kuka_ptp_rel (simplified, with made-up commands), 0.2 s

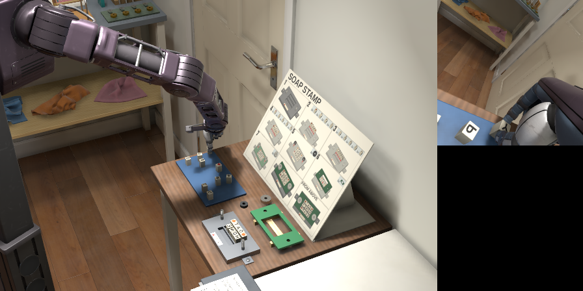R joints 58 37 -116 56 -11 15 84, 507 -203 39, 1 2 -100, 67 75 2, 3, tips 12 27 104, 13 49 106, 5 36 59, -8 34 53, -17 33 48. Torso joints 915. Base. Camera -658 -1270 1140, 61 54 -57, 65 -76 -3

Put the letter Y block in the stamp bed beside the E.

PTP_REL {A1 5.86, A2 3.68, A3 -5.07, A4 7.82, A5 -1.38, A6 -1.09, A7 1.63}
GRIP(0.5)
SET_middle({middle_x 0.0, middle_y 0.1, middle_z -1.5})
SET_ring({ring_x 0.1, ring_y 0.0, ring_z -1.0})
